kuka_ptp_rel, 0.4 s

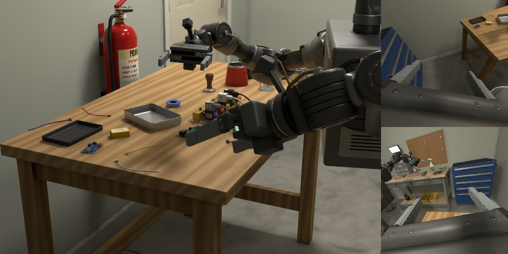R joints 54 48 -30 108 -50 32 -112, 520 -149 258, 6 100 -7, 100 -5 5, 110. L joints 88 125 -56 135 -47 25 -102, 325 496 290, 80 -33 -50, -54 -76 -37, 110. Torso joints 637. Base. Camera 204 1346 634, 18 -92 -35, -98 -19 -1

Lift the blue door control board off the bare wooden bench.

R: PTP_REL {A1 0.13, A2 0.01, A3 -0.04, A4 -0.25, A5 -0.08, A6 0.17, A7 -0.10}
L: PTP_REL {A1 -0.11, A2 -0.22, A3 0.14, A4 0.02, A5 -0.02, A6 -0.17, A7 0.17}
SET_base({forward 21.7, left 1.0, turn_left 5.83})
